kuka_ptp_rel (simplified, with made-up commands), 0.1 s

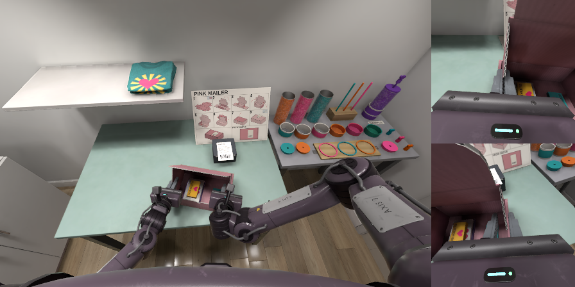R joints 59 17 -130 95 28 -85 107, 448 -41 145, 81 -14 -57, -18 -98 -1, 20. L joints -16 24 -29 90 20 1 22, 492 185 120, 93 -14 -33, -15 -99 1, 2. Torso joints 930. Base. Camera 129 3 835, 62 1 -78, 2 -100 0

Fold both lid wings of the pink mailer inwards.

R: GRIP(22.4)
L: GRIP(0.3)
